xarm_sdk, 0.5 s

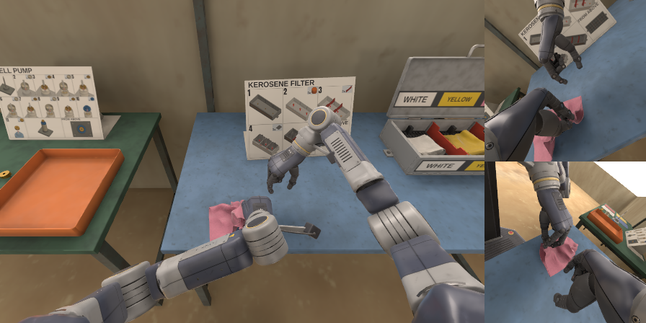R 532 -122 78, -10 -2 -99, -27 96 0, 29, tips 15 16 124, 15 77 126, 6 44 74, -10 40 66, -22 39 60. L 431 -57 52, 14 0 -99, -99 0 -14, 0, tips 14 -39 126, 25 -49 125, 7 -53 126, -10 -43 56, -22 -42 51. Base. Head 0 45. Camera 115 -1 616, 70 0 -71, 0 -100 0
right.set_servo_cartesian([531.9, -122.0, 77.5, 179.9, -5.7, -164.4])
right.set_gripper_position(256)
right.move_thumb(14.7, 16.4, 124.4)
right.move_index(15.1, 77.1, 125.7)
right.move_middle(6.5, 43.6, 74.3)
right.move_ring(-9.7, 40.1, 66.0)
right.move_little(-21.6, 39.2, 59.6)
left.set_servo_cartesian([431.3, -56.8, 52.2, -172.1, 0.1, -89.9])
left.set_gripper_position(0)
left.move_thumb(13.8, -39.3, 125.6)
left.move_index(25.5, -49.1, 125.4)
left.move_middle(7.3, -52.6, 126.0)
left.move_ring(-10.0, -42.7, 55.9)
left.move_little(-21.7, -41.7, 50.6)
base.move(0.0, 0.0, 0.0)
head.move(-0.1, 45.1)

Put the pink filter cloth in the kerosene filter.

right.set_servo_cartesian([531.9, -121.9, 77.4, 179.9, -5.7, -164.4])
right.set_gripper_position(327)
right.move_thumb(14.7, 8.9, 125.4)
right.move_index(17.1, 86.6, 126.7)
right.move_middle(5.5, 44.6, 87.8)
right.move_ring(-9.7, 40.1, 65.8)
right.move_little(-21.2, 39.3, 58.8)
left.set_servo_cartesian([431.2, -56.5, 54.5, -172.1, 0.1, -89.9])
left.set_gripper_position(4)
left.move_thumb(16.7, -62.5, 116.9)
left.move_index(21.4, -39.3, 121.1)
left.move_middle(5.6, -43.3, 121.4)
left.move_ring(-10.1, -42.3, 56.1)
left.move_little(-21.3, -41.7, 50.5)
